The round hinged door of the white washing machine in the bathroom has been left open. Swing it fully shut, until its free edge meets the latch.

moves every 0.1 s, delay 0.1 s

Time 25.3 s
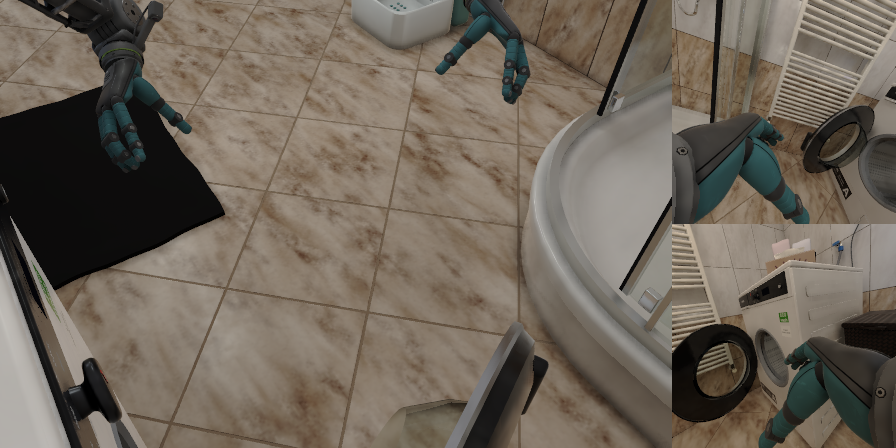C547 R434642420562565456463475410096t515488623i521606624m504606625r487607622e381549423 L552634450453561436422504562096t515512623i521394624m504394625r487393622e555614587

hold
B500500497
B500500490
B500500480
B500500470
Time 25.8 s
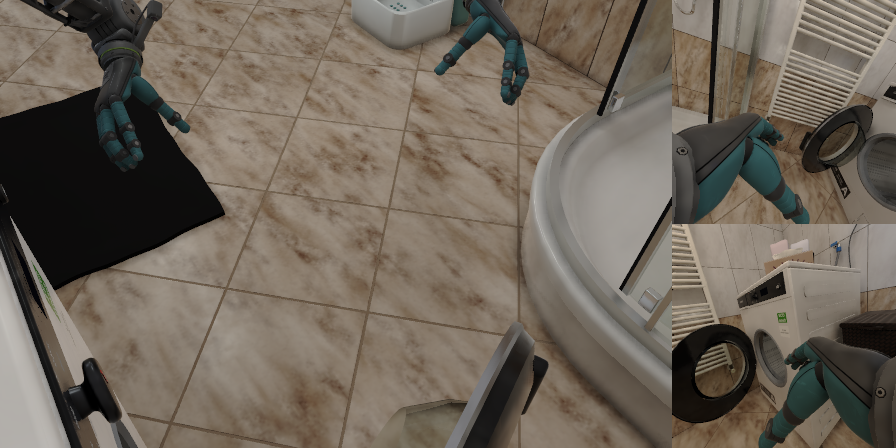C547 R431642422561565455461475411096t515488623i521606624m504606625r487607622e378549425 L550634449451561438423504564096t515512623i521394624m504394625r487393622e557614585

B500500460
B500500450
B500500441
B500500434
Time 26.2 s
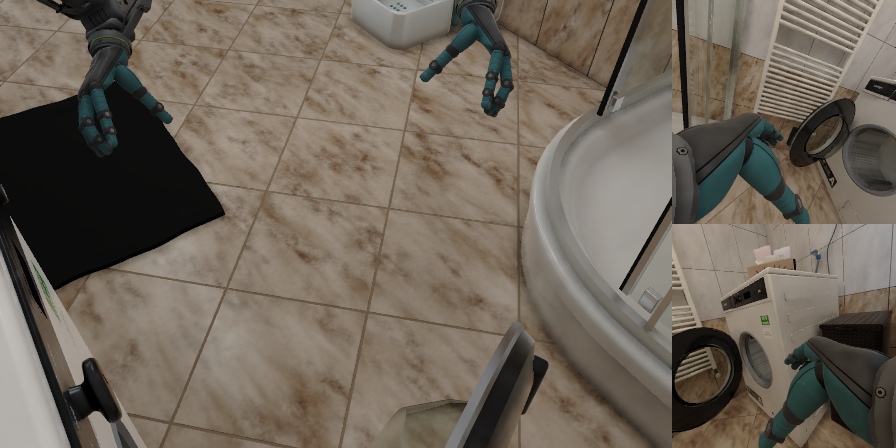C547 R422642429556565448452475416096t515488623i521606624m504606625r487607622e371549436 L542634443445561443431504572096t515512623i521394624m504394625r487393622e563614579

B500500427
B500500422
B500500417
B500500414
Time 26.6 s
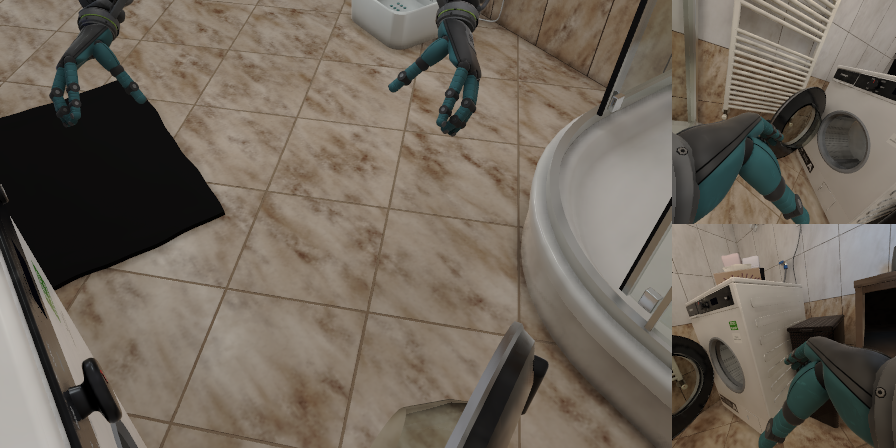C547 R405642445544565438436475428096t515488623i521606624m504606625r487607622e358549461 L526634434435561456447504585096t515512623i521394624m504394625r487393622e574614564

B500500412
B500500412
B500500413
B500500415
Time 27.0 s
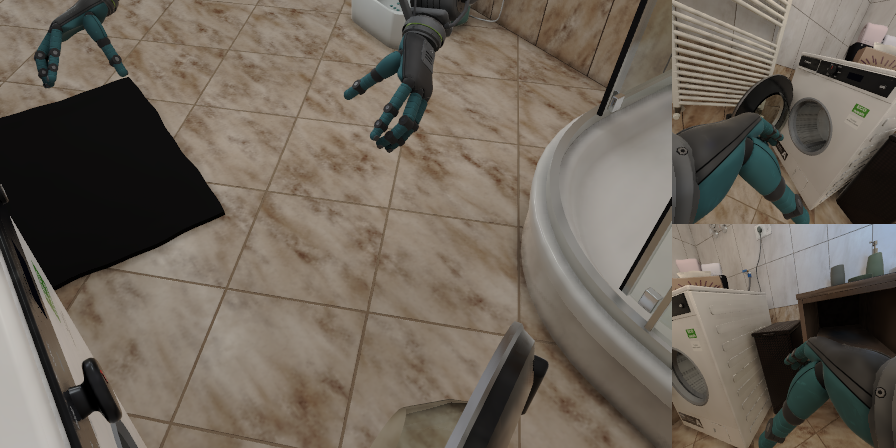C547 R390642468528565429420475446096t515488623i521606624m504606625r487607622e348549495 L505634428426561473469504595096t515512623i521394624m504394625r487393622e583614542

B500500418
B500500423
B500500429
B500500435
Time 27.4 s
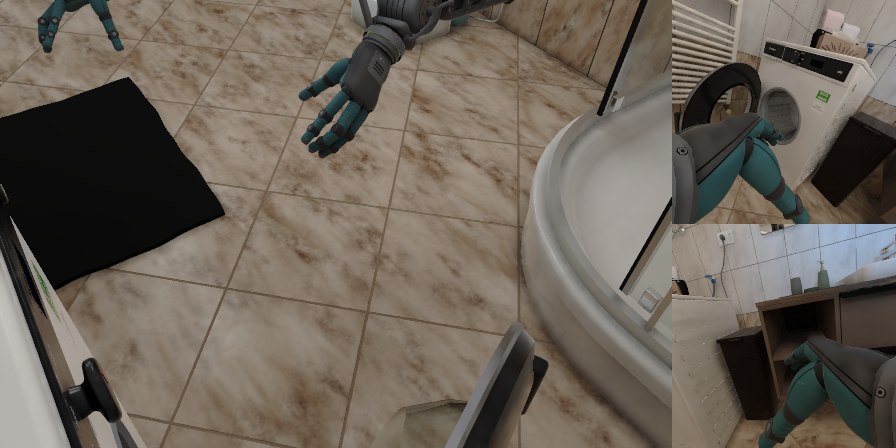C547 R382642494509565425409475467096t515488623i521606624m504606625r487607622e348549535 L483634427421561492493504600096t515512623i521394624m504394625r487393622e587614516

B500500443
B500500452
B500500462
B500500471
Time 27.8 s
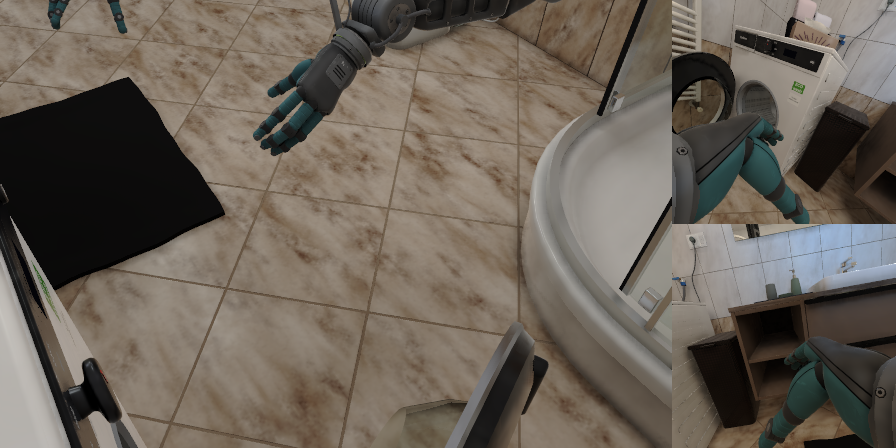C547 R380642508499565424406475479096t515488623i521606624m504606625r487607622e351549551 L472634429421561502506504600096t515512623i521394624m504394625r487393622e586614505

B500500482
B500500492
hold
hold
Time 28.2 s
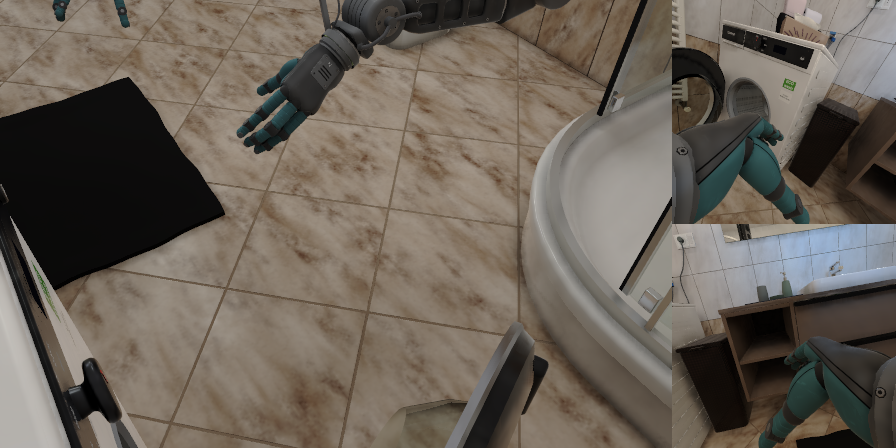C547 R380642513496565424405475483096t515488623i521606624m504606625r487607622e354549560 L468634429421561506511504599096t515512623i521394624m504394625r487393622e586614499

L508502494499500499500
L517504488498500499500
L529507480497499498500
L536508475496499498500
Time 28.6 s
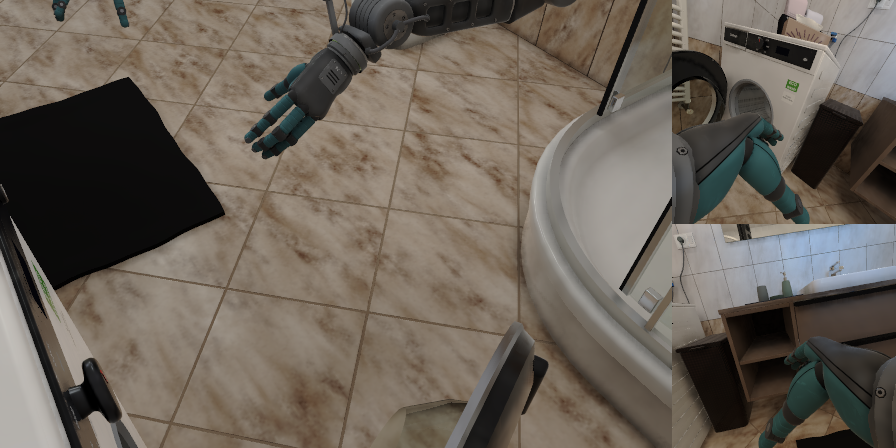C547 R380642513496565424405475483096t515488623i521606624m504606625r487607622e354549559 L472635426422562505511506599096t515512623i521394624m504394625r487393622e588613498

L542508473495499497500
L545508472495499497500
L547508472495499497500
L548508472494499497500
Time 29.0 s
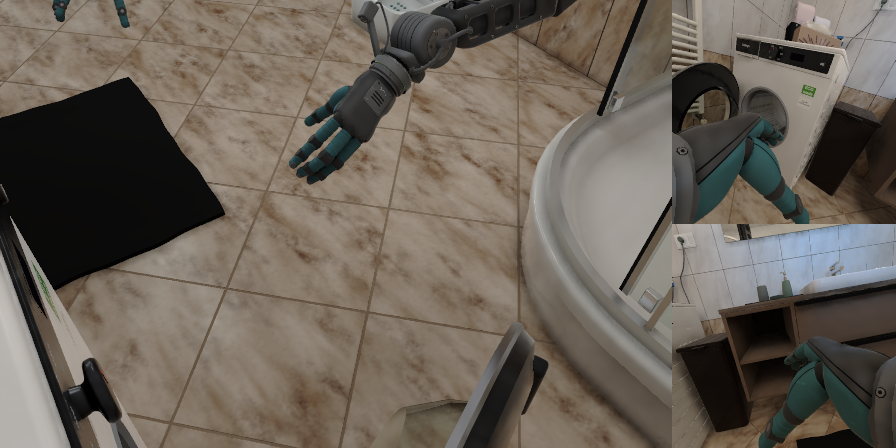C547 R380642513496565424405475483096t515488623i521606624m504606625r487607622e354549559 L491639414424566499510512599096t515512623i521394624m504394625r487393622e603601492

L548507473494499497500
L548507474495499497500
L548506474495499497500
L549506474495499497500
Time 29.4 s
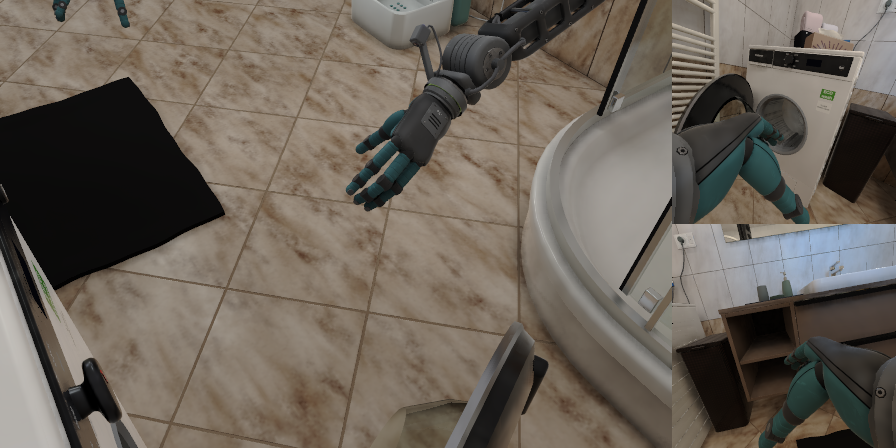C547 R380642513496565424405475483096t515488623i521606624m504606625r487607622e354549559 L509642405427568494509518598096t515512623i521394624m504394625r487393622e611592489

L549506474495499497500
L548506475495498497500
L548506474494498497500
L548507474494499497500
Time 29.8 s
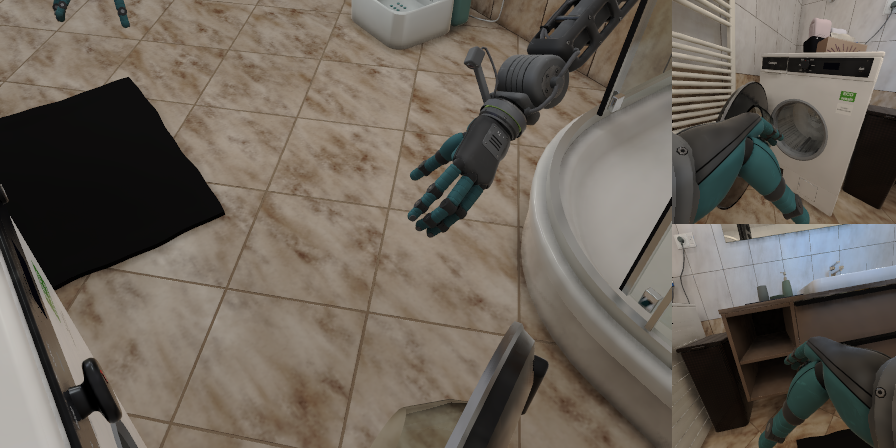C547 R380642513496565424405475483096t515488623i521606624m504606625r487607622e354549559 L531645393430570487508526596096t515512623i521394624m504394625r487393622e618580485

L548507473495499497500
L547507472495499497500
L546508471495499496500e502495490
L545510470495499496500e500500488
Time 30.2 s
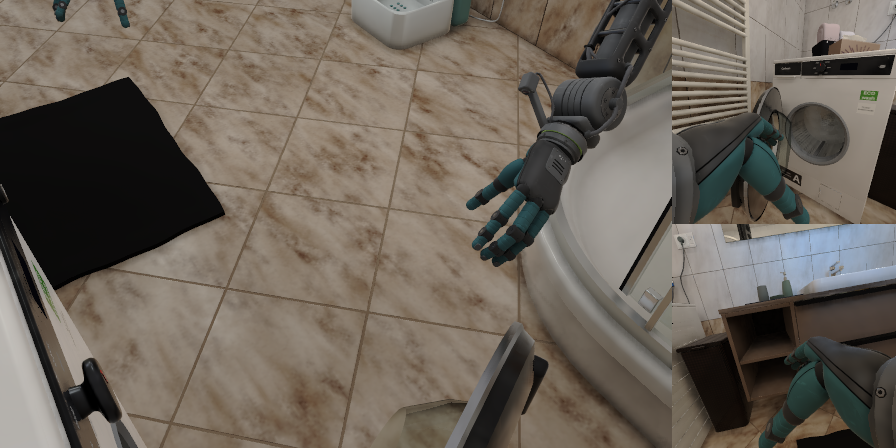C547 R380642513496565424405475483096t515488623i521606624m504606625r487607622e354549559 L550648381433572481509533594096t515512623i521394624m504394625r487393622e620575480

L543512469495499497500e498504483
L541513466494498497500e496506478
L536516462494498497500e492512474
L529519459495499497500e488518470
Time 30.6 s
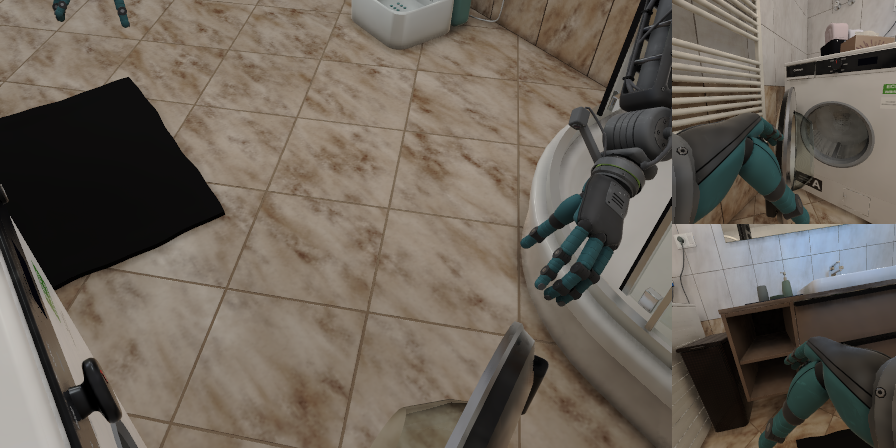C547 R380642513496565424405475483096t515488623i521606624m504606625r487607622e354549559 L565652370436573476509539592096t515512623i521394624m504394625r487393622e620576474

L518523459495499497500e483524468
L509525459496498497500e478528469
L499524464497498497500
L492521470498499498500
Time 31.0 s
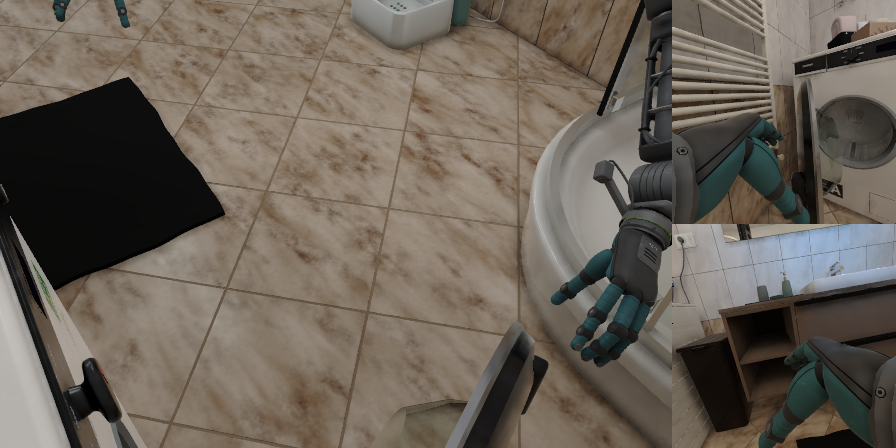C547 R380642513496565424405475483096t515488623i521606624m504606625r487607622e354549559 L572662353439574470509544590096t515512623i521394624m504394625r487393622e613584462

L489516477498500499500
L490512483
L493507491
hold
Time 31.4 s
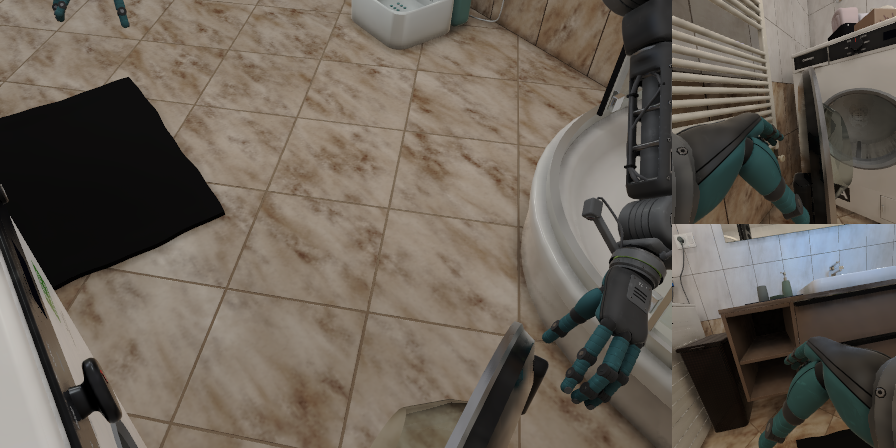C547 R380642513496565424405475483096t515488623i521606624m504606625r487607622e354549560 L568668345440574469510545588096t515512623i521394624m504394625r487393622e605593453

hold
hold
hold
L494500504
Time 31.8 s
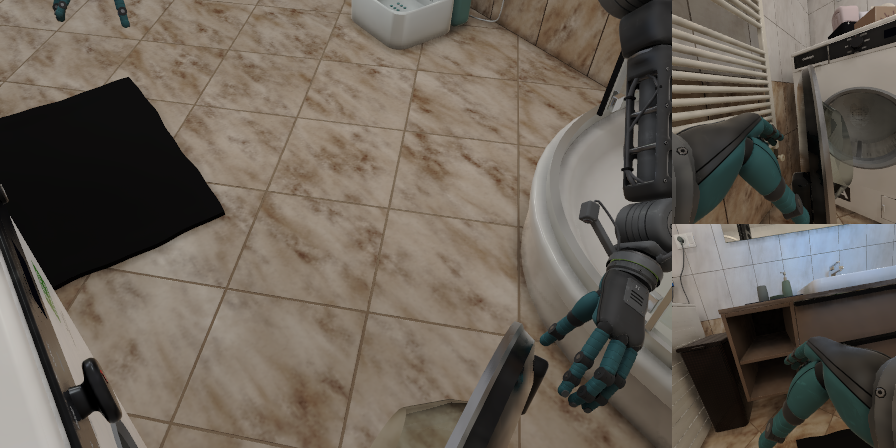C547 R380642513496565424405475483096t515488623i521606624m504606625r487607622e354549560 L568668345440574469510545589096t515512623i521394624m504394625r487393622e604593453

L487500508
L479501514
L475501516499501499500
L469501519497503499500
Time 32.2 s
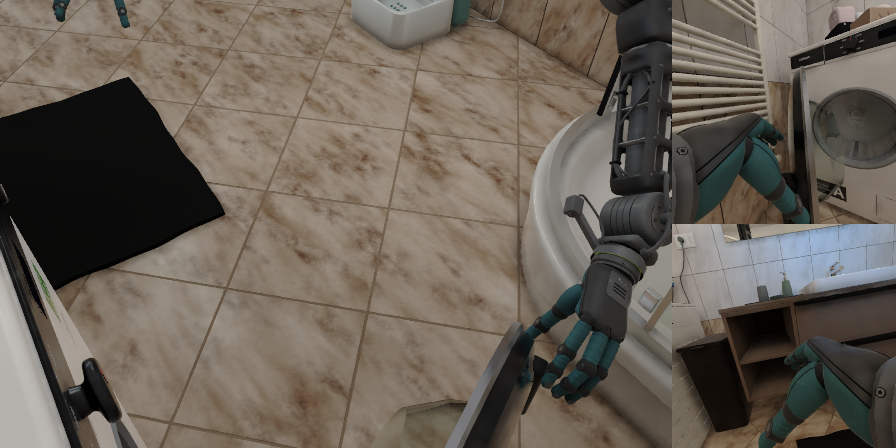C547 R380642513496565424405475483096t515488623i521606624m504606625r487607622e354549560 L562668348441574469510545589096t515512623i521394624m504394625r487393622e605594455

L464501520495504499500
L457502521494505498500
L453504521494505498500
L451503520494506498500
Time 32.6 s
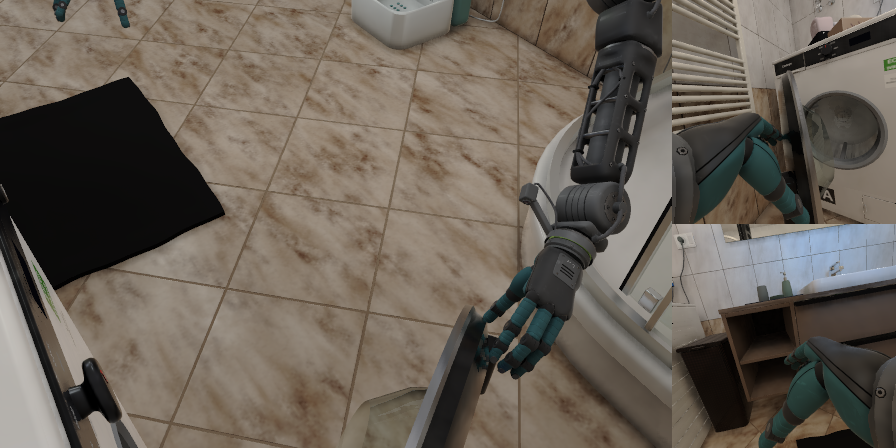C547 R380642513496565424405475483096t515488623i521606624m504606625r487607622e354549560 L545669357441573467517552584096t515512623i521394624m504394625r487393622e603600464

L450502517494505498500
L450501514494505497500
L449502511494505497500
L448502508495505498500
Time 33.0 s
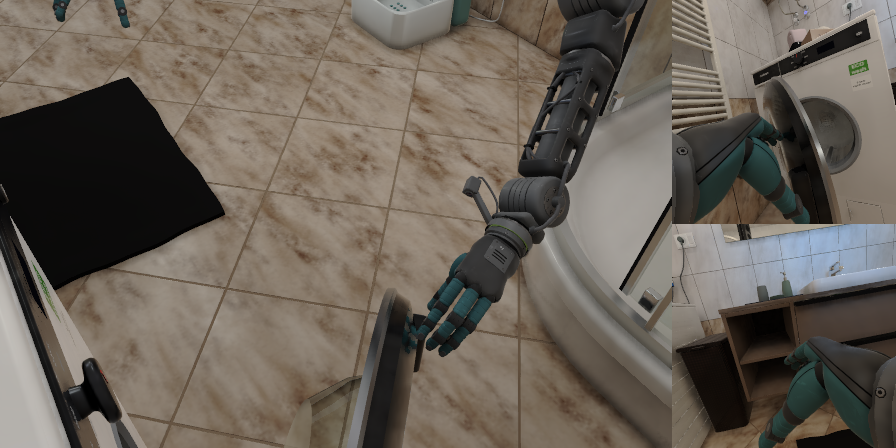C547 R380642513496565424405475483096t515488623i521606624m504606625r487607622e354549560 L527669362441573465523557579096t515512623i521394624m504394625r487393622e598606468

L447502506495504498500
L447501503495504498500
L447501501495504497500
L448501498495504497500
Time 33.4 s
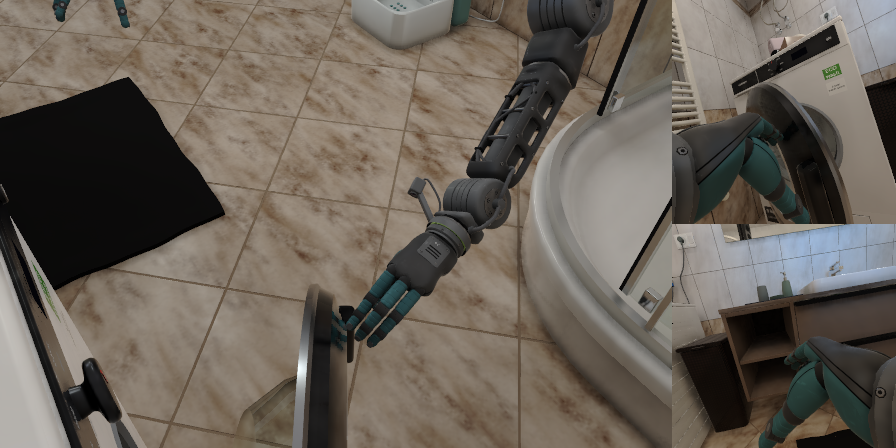C547 R380642513496565424405475483096t515488623i521606624m504606625r487607622e354549560 L503670364441572463531562572096t515512623i521394624m504394625r487393622e585615467

L448502495495504497500
L449501493496504498500
L450501491496503498500
L453500489496502498500
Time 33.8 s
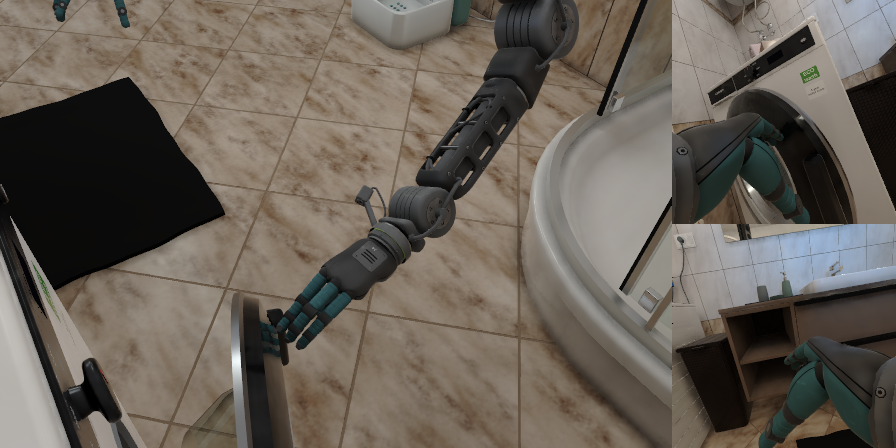C547 R380642513496565424405475483096t515488623i521606624m504606625r487607622e354549560 L485670362441572462536565567096t515512623i521394624m504394625r487393622e575619463

L455500489496502498500
L459500488497502498500
L463500487497502498500
L467500487498502498500
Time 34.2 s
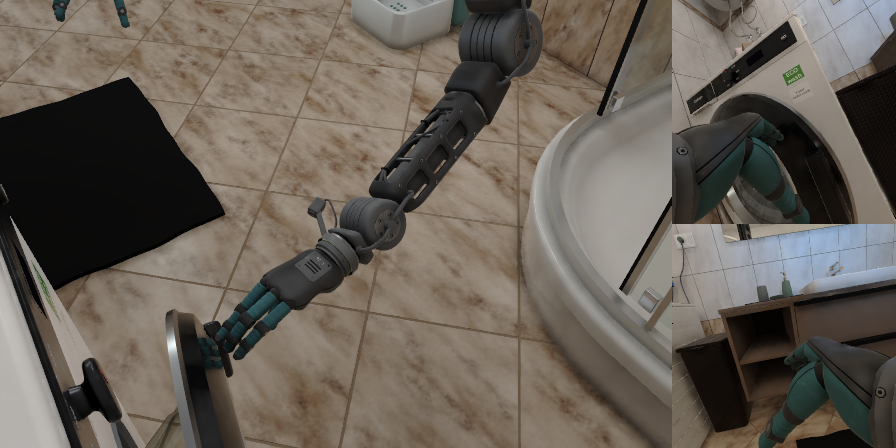C547 R380642513496565424405475483096t515488623i521606624m504606625r487607622e354549560 L466671356443571459540568562096t515512623i521394624m504394625r487393622e558622455

L469500488498502498500
L472500488
L475500489498501499500
L478500490498501499500
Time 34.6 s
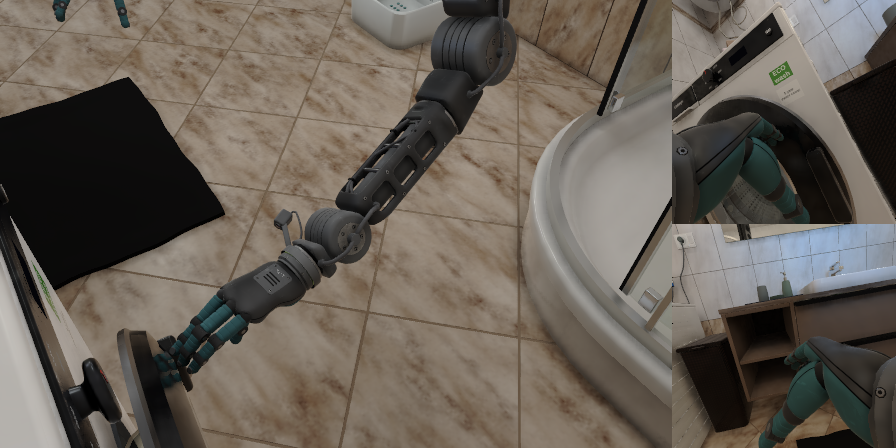C547 R380642513496565424405475483096t515488623i521606624m504606625r487607622e354549560 L454671352443571459542568559096t515512623i521394624m504394625r487393622e547621448

L482500491
L484500492499501499500
L485500493
L484500492
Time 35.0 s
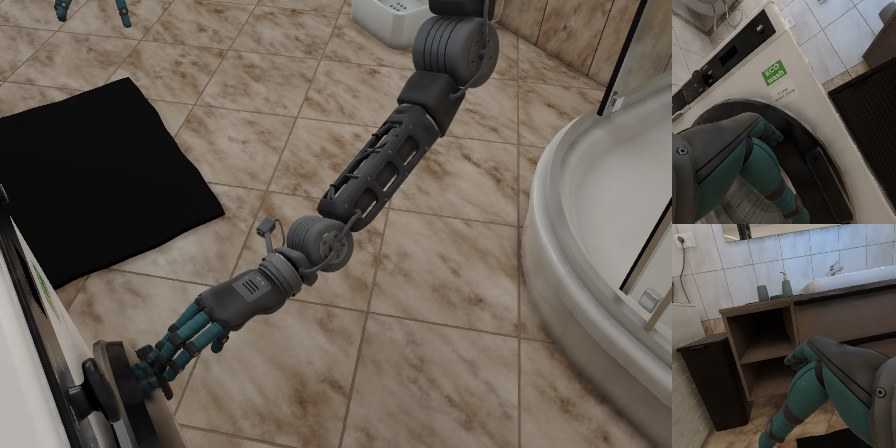C547 R381642514496565424405475483096t515488623i521606624m504606625r487607622e354549559 L450671349443570458543570557096t515512623i520395624m504394625r487393622e541620446

L483500492
L482501491501500498500i503497499
L483500491
L484500491
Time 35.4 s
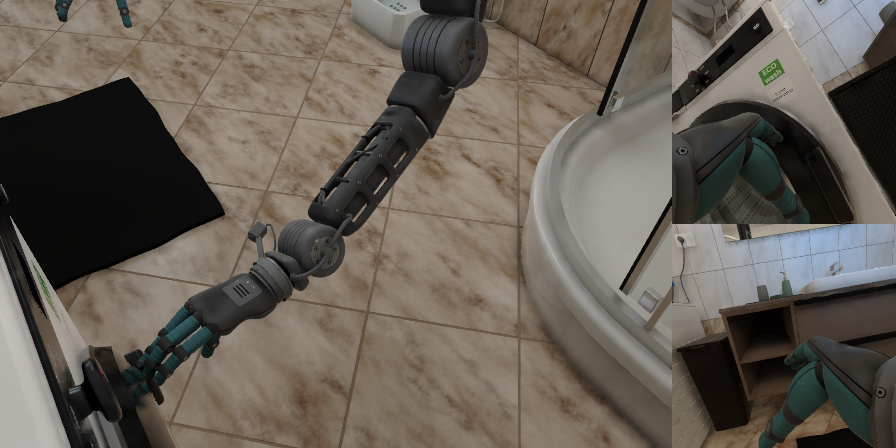C547 R381642514496565424405475483096t515488623i521606624m504606625r487607622e354549559 L447670347443569456543571556096t515512623i519397625m504394625r487393622e536619444

L484501491i504495499
L483500491
L483499492i504493498
Li504490497
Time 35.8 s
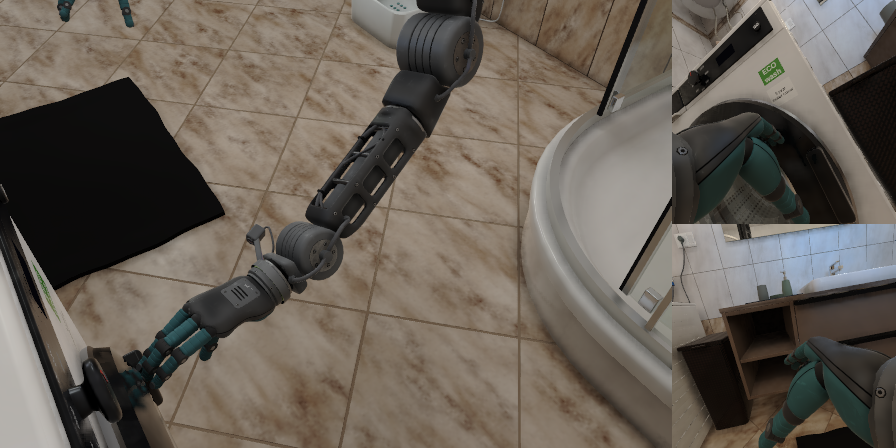C547 R381642514496565424405475483096t515488623i521606624m504606625r487607622e354549559 L447671347443569456542571556096t515512623i520401626m504395625r487393622e534618443

Li505488496
Li505487496
L487497495i505487495m500499500
L494496500i505486495
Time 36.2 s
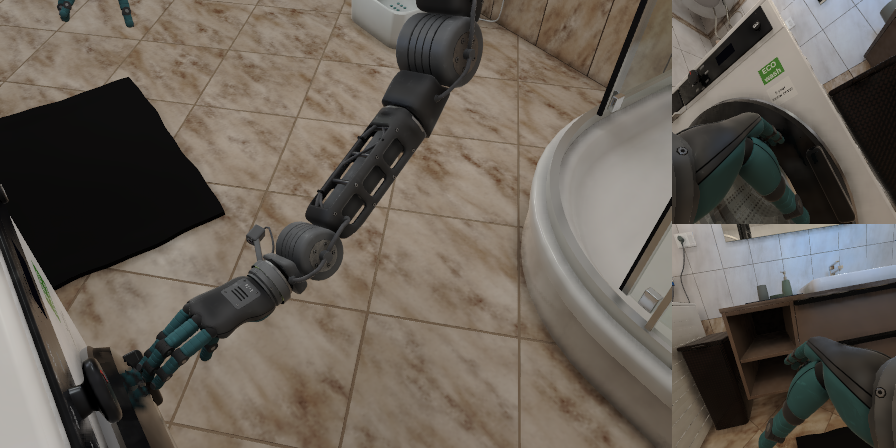C547 R381642514496565424405475483096t515488623i521606624m504606625r487607622e354549560 L447671347443569456542571556096t515512623i520399625m504394625r487393622e534618444

L503495508i506486495
L514491518i506486495
L525488527i504490495
L533487534i498503501
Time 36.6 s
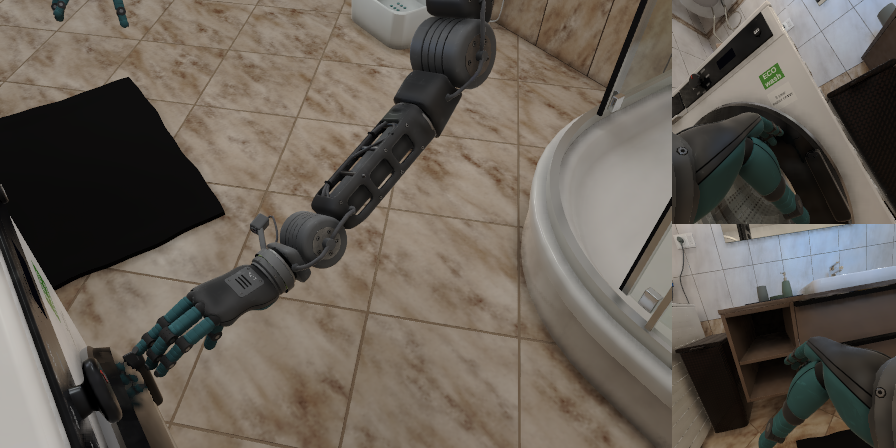C547 R379642513496565424405475483096t515488623i521606624m504606625r487607622e354549560 L451668353444571457544569557096t515512623i526385621m504393625r487393622e547622450

L533484535i496508503
L529483533i496505502
L523484528i498501500
L520487524
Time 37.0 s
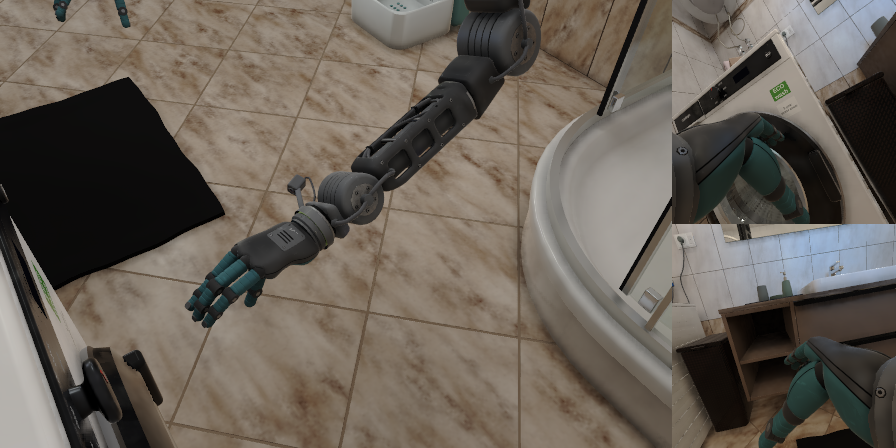C547 R380642513496565424405475483096t515488623i521606624m504606625r487607622e354549559 L463662367444571458544569557096t515512623i521396625m504393625r487393622e564623461

L517490519
L514493515
L508495510
hold
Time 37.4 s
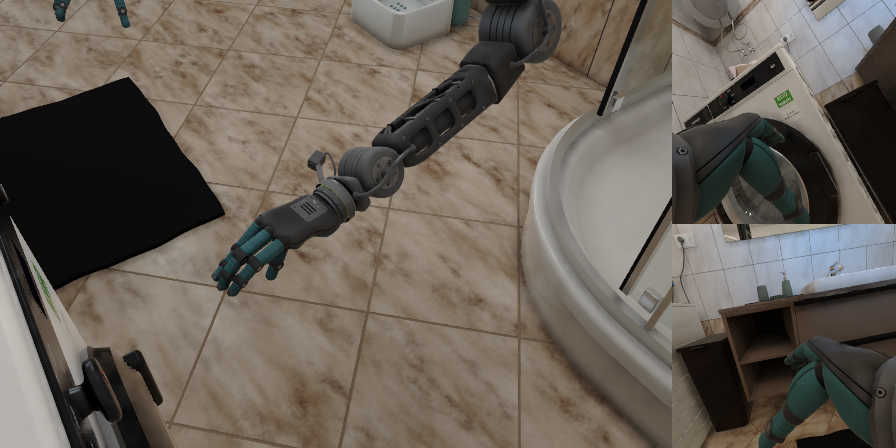C547 R380642513496565424405475483096t515488623i521606624m504606625r487607622e354549559 L469659373444571458544569558096t515512623i521399626m504393625r487393622e570622466

hold
L500500499
hold
hold
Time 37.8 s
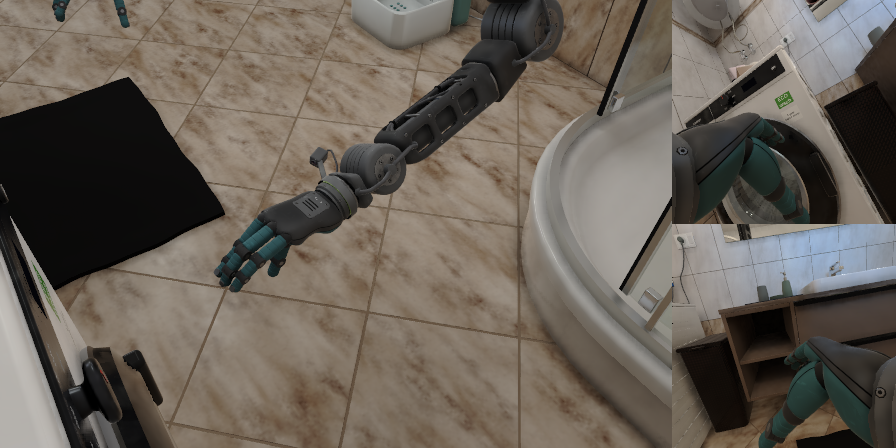C547 R380642513496565424405475483096t515488623i521606624m504606625r487607622e354549560 L469658373444571458544569557096t515512623i521399626m504393625r487393622e571622467

hold
hold
hold
hold
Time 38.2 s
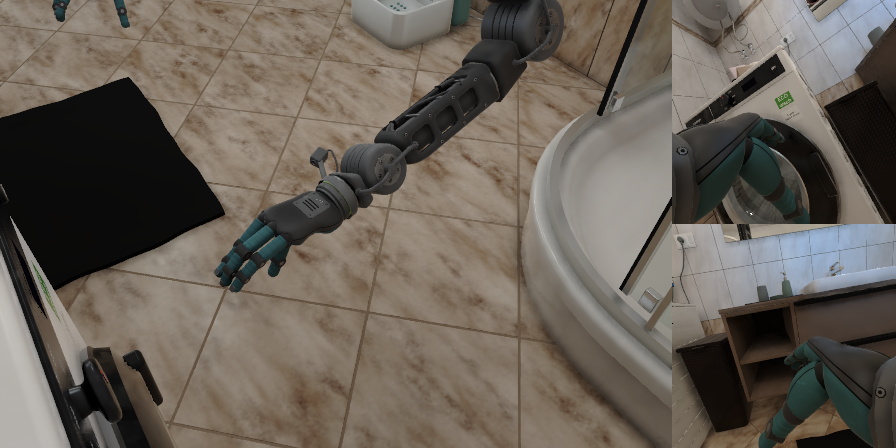C547 R380642513496565424405475483096t515488623i521606624m504606625r487607622e354549560 L469658373444571458544569557096t515512623i521399626m504393625r487393622e571622467

hold
hold
hold
hold
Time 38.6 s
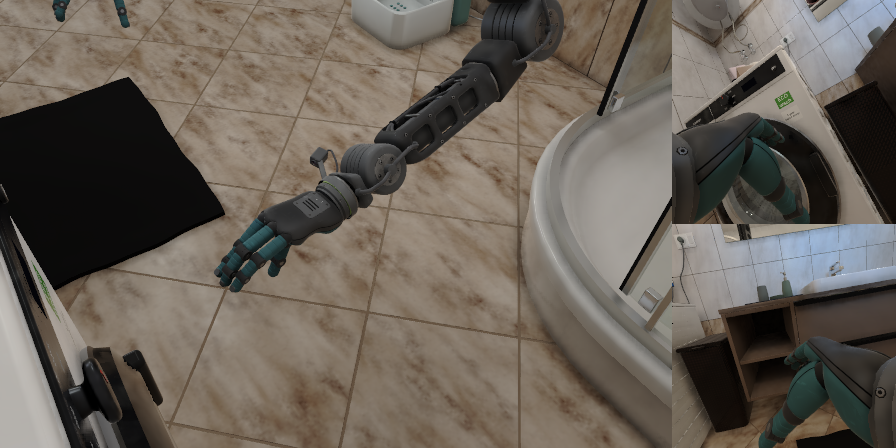C547 R380642513496565424405475483096t515488623i521606624m504606625r487607622e354549560 L469658373444571458544569557096t515512623i521399626m504393625r487393622e571622467

done
